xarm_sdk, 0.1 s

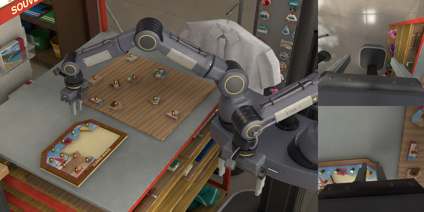R 379 -695 77, 1 -8 -100, -99 -12 0, 23. L 441 65 236, 0 0 -100, 0 -100 0, 110. Base. Camera 1308 476 1281, -60 -49 -63, -62 78 -1
right.set_servo_cartesian([378.5, -695.5, 76.5, -180.0, -4.6, -82.9])
right.set_gripper_position(174)
left.set_servo_cartesian([440.6, 65.4, 236.0, -179.9, 0.1, 0.0])
left.set_gripper_position(850)
base.move(0.0, 0.0, 0.0)

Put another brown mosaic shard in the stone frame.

right.set_servo_cartesian([339.4, -732.9, 76.6, -180.2, -6.1, -74.3])
left.set_servo_cartesian([440.8, 65.7, 235.8, -180.0, 0.1, 0.0])
